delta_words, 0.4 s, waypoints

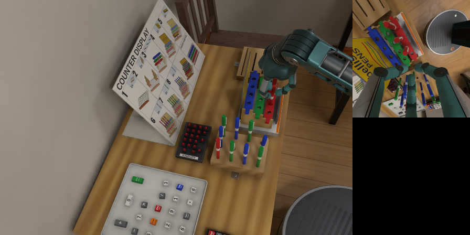R 196 755 598, -1 100 0, 24 0 -97, 18, tips 0 -17 152, 15 9 152, -15 9 152. Base. Camera 936, -9 82 57, 99 11 0

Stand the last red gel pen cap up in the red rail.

R left 116 down 4 near 114 cw 1 tipright 1 open 1t500500500i500500500m500500500
